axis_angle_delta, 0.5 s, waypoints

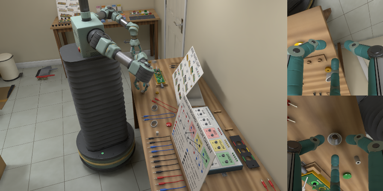R 304 -255 59, 1 0 -100, -32 95 0, 48, tips 0 -32 147, 28 16 147, -27 16 147. L 457 271 76, 0 0 -100, 2 100 0, 41, tips 0 29 147, 25 -14 146, -25 -14 146. Base. Camera -227 -1591 1016, 30 75 -58, 92 -40 -4

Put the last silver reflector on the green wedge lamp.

right position: 0.1 -0.1 -4.1; rotation: -0.15 0.73 0.66 0.7; gripper: 4.7; thumb: 0.0 0.0 0.0; index: 0.0 0.0 0.0; middle: 0.0 0.0 0.0
left position: 0.0 0.0 0.0; thumb: 0.0 0.0 0.0; index: 0.0 0.0 0.0; middle: 0.0 0.0 0.0
base: 0.0 0.0 0.0
